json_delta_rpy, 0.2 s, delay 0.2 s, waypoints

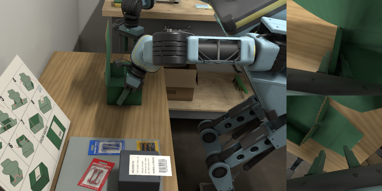R 521 -199 822, 0 -2 -100, 77 -63 1, 47. L 550 97 743, 45 18 -87, 2 -98 -19, 21. Base. Camera 496 1166 1450, -3 -84 -54, -100 0 5

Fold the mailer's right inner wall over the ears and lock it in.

{"right": {"position": {"x": 4.9, "y": -35.0, "z": -15.0}, "rotation": {"roll": -0.2, "pitch": -0.2, "yaw": -16.7}, "grip": 0.38}, "left": {"position": {"x": 2.1, "y": 2.0, "z": -12.0}, "rotation": {"roll": 1.6, "pitch": -1.4, "yaw": -0.2}, "grip": 0.16}, "base": {"forward": 0.1, "left": -0.5, "turn_left": 0.0}}
